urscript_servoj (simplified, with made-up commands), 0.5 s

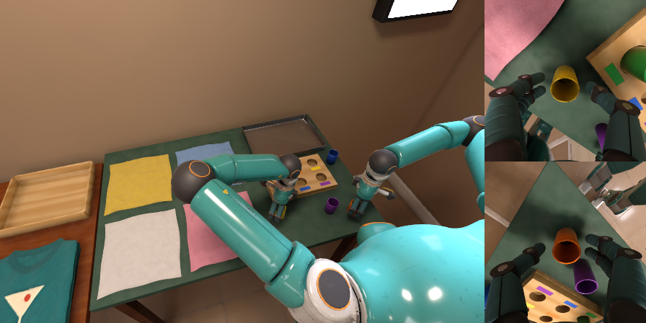R joints 96 57 -77 133 87 -84 -39, 330 -106 899, 1 0 -100, -72 70 -1, 61, tips 0 -40 145, 12 38 146, -12 38 146. L joints 115 66 -103 125 -85 66 35, 386 157 898, 0 0 -100, 71 -70 0, 61, tips 0 40 146, 12 -38 147, -12 -39 147. Torso joints 449. Base. Camera -32 399 1685, 64 -16 -75, -26 -97 -1
right: servoj([1.6830, 0.9986, -1.3500, 2.3220, 1.5162, -1.4578, -0.6778])
right: rq_move(131)
right: set_thumb([0.000, -0.040, 0.145])
right: set_index([0.012, 0.038, 0.146])
right: set_middle([-0.012, 0.038, 0.146])
left: servoj([2.0095, 1.1478, -1.7924, 2.1812, -1.4851, 1.1447, 0.6065])
left: rq_move(131)
left: set_thumb([0.000, 0.040, 0.146])
left: set_index([0.012, -0.038, 0.147])
left: set_middle([-0.012, -0.039, 0.147])
set_torso([0.449])
set_base([0.000, 0.000, 0.0000])

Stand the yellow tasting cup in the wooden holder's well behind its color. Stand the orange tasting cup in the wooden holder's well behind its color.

right: servoj([1.6840, 0.9952, -1.3500, 2.3195, 1.5164, -1.4583, -0.6767])
right: rq_move(169)
right: set_thumb([0.000, -0.030, 0.146])
right: set_index([0.012, 0.029, 0.146])
right: set_middle([-0.012, 0.029, 0.146])
left: servoj([2.0104, 1.1499, -1.7909, 2.1774, -1.4817, 1.1466, 0.6003])
left: rq_move(168)
left: set_thumb([0.000, 0.030, 0.146])
left: set_index([0.012, -0.029, 0.147])
left: set_middle([-0.012, -0.029, 0.147])
